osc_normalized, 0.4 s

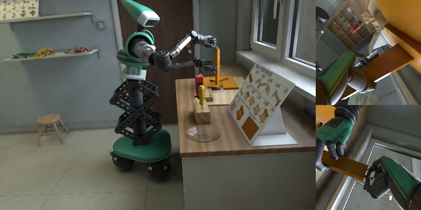R 603 -180 1038, 86 -24 -45, 27 96 0, 0, tips 18 37 106, 19 54 108, 7 44 64, -10 42 58, -22 41 52. L 602 -166 900, 86 -51 1, 51 86 -1, 54, tips 15 -11 124, 24 -80 126, 6 -80 125, -10 -43 56, -22 -42 51. Base. Camera 184 -1836 1291, -2 93 -36, 100 -1 -9

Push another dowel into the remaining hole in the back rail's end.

[-0.005, 0.004, -0.039, 0.000, 0.000, 0.000, 1.00, 0.003, 0.026, -0.014, 0.003, -0.027, -0.018, 0.000, 0.000, 0.000, 0.001, 0.005, -0.009, 0.000, 0.000, 0.000, 0.000, 0.000, 0.000, 0.000, 0.000, 0.000, 0.19, 0.000, 0.000, 0.000, 0.000, 0.000, 0.000, 0.000, 0.000, 0.000, 0.000, 0.000, 0.000, 0.000, 0.000, 0.000, 0.000, 0.000, 0.000]
